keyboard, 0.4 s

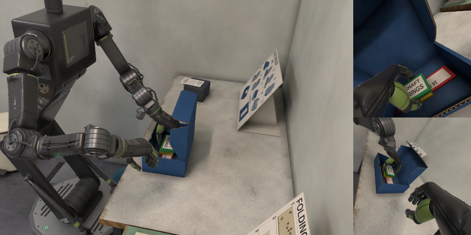R -83 694 849, 22 96 15, 75 -27 61, 20, tips 15 29 124, 21 64 125, 4 64 126, -12 65 121, -28 67 109. L 2 789 1101, 6 100 -3, -98 6 19, 56, tips 15 -9 124, 24 -80 126, 7 -80 126, -10 -43 56, -22 -42 51. Base. Camera 1614, 2 52 86, 100 -4 0

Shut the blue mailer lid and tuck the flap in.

R> x1 L> r33 k1 l7 z11 thumb 0 1 0 index -1 -5 0 middle 0 -6 0 ring 0 3 7 little 0 2 4
